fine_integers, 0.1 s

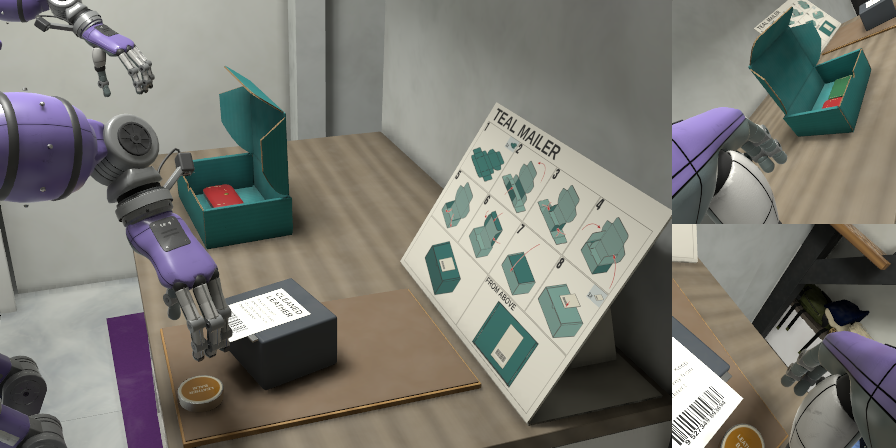R 269 -551 116, 0 -2 -100, 22 -98 2, 81, tips 15 -1 125, 21 95 126, 4 95 125, -13 96 122. L 427 299 163, 12 -17 -98, -56 80 -21, 79, tips 15 0 124, 21 -94 125, 4 -94 125, -12 -95 121. Base. Camera 30 -1315 633, 44 78 -44, 87 -49 0
26942,-55100,11584,31053,3434,24,8085,1509,-91,12471,2145,9513,12555,398,9474,12511,-1258,9580,12183,42663,29913,16280,-9145,29233,-3063,7915,1529,27,12437,2129,-9384,12524,405,-9392,12524,-1222,-9453,12137,0,0,0

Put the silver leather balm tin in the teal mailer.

27029,-55149,10684,31082,3163,22,8111,1513,-111,12467,2150,9530,12553,398,9374,12511,-1258,9279,12183,42658,29895,16278,-9145,29235,-3061,7966,1530,6,12436,2104,-9404,12581,412,-9302,12491,-1219,-9469,12136,-6,2,0
